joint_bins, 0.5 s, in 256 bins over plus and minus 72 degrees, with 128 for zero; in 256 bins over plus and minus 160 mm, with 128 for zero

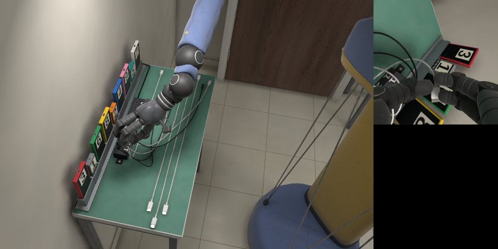R joints 31 61 -67 113 0 -46 68, 777 -335 946, 79 6 -61, 60 19 78, 4, tips 0 -16 159, 15 6 160, -15 15 160. Torso joints 928. Base. Camera 896 324 1889, -28 -54 -79, -91 41 4

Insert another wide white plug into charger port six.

113 127 136 130 153 123 170 0 128 128 128 128 128 128 128 128 128 128 128 128 128
